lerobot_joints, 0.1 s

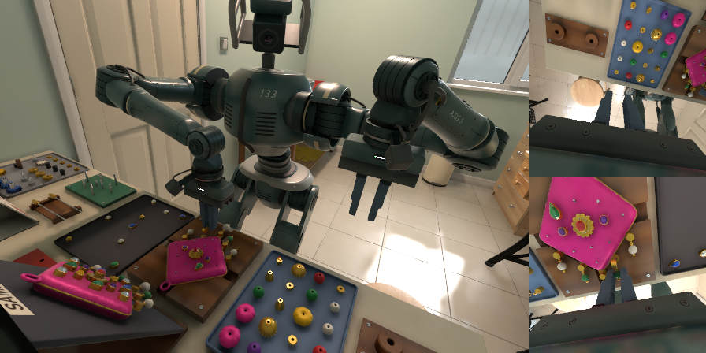R joints 99 5 -104 100 -83 76 -89, 362 59 50, 0 1 -100, 4 -100 -1, 11. L joints 96 83 -69 117 104 -113 41, 333 385 210, -1 -1 -100, 7 -100 1, 20. Torso joints 328. Base. Camera 740 411 451, -78 -43 -46, -51 86 7
{"right_j1.pos": 99.2, "right_j2.pos": 4.6, "right_j3.pos": -103.5, "right_j4.pos": 99.7, "right_j5.pos": -82.9, "right_j6.pos": 75.6, "right_j7.pos": -89.1, "right_grip.pos": 10, "left_j1.pos": 95.6, "left_j2.pos": 83.4, "left_j3.pos": -68.8, "left_j4.pos": 117.1, "left_j5.pos": 104.3, "left_j6.pos": -113.2, "left_j7.pos": 40.8, "left_grip.pos": 18, "t1.pos": 327.9, "forward.pos": 0.0, "left.pos": 0.0, "turn_left.pos": 0.0}

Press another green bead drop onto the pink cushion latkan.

{"right_j1.pos": 98.9, "right_j2.pos": 4.7, "right_j3.pos": -103.9, "right_j4.pos": 99.6, "right_j5.pos": -83.6, "right_j6.pos": 75.7, "right_j7.pos": -93.1, "right_grip.pos": 0, "left_j1.pos": 95.5, "left_j2.pos": 83.4, "left_j3.pos": -68.8, "left_j4.pos": 117.1, "left_j5.pos": 104.3, "left_j6.pos": -113.2, "left_j7.pos": 40.8, "left_grip.pos": 18, "t1.pos": 327.9, "forward.pos": 0.1, "left.pos": 0.1, "turn_left.pos": 0.0}
